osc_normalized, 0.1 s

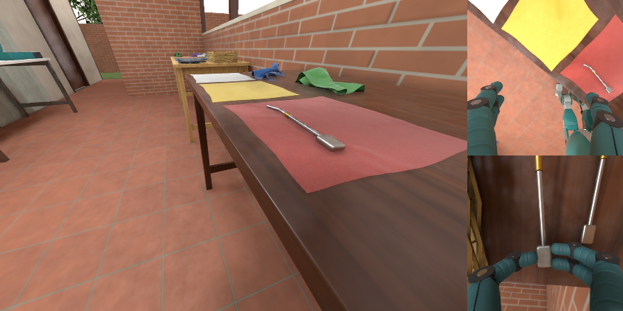R 394 -704 28, 1 0 -100, 89 -45 1, 18, tips 0 -19 129, 12 16 131, -12 16 130. L 462 340 226, 0 0 -100, 0 -100 0, 126, tips 0 75 145, 12 -74 147, -12 -74 147. Base. Head 34 34. Camera 166 50 109, 68 47 -56, 57 -82 0

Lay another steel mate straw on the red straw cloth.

[-0.001, -0.001, 0.012, 0.000, 0.000, 0.000, 0.95, 0.000, 0.000, 0.000, 0.000, 0.000, 0.000, 0.000, 0.000, 0.000, 0.000, 0.000, 0.000, 0.000, 0.000, 0.000, -1.00, 0.000, 0.000, 0.000, 0.000, 0.000, 0.000, 0.000, 0.000, 0.000, 0.000, 0.000, 0.000, 0.000, 0.000]
